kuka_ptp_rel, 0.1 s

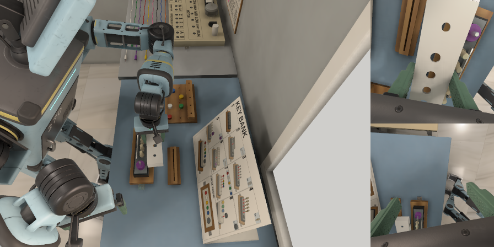R joints 139 68 -86 119 -70 108 -66, 394 -331 304, 0 -1 -100, -87 -50 0, 110. L joints 112 16 -89 104 86 -91 17, 425 6 121, 0 0 -100, -95 -30 0, 55. Torso joints 416. Base. Camera 609 -436 920, -9 55 -83, 98 19 2

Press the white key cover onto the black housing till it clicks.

L: PTP_REL {A1 0.00, A2 -0.25, A3 0.00, A4 -0.06, A5 0.01, A6 -0.05, A7 -0.83}
L: GRIP(44.6)
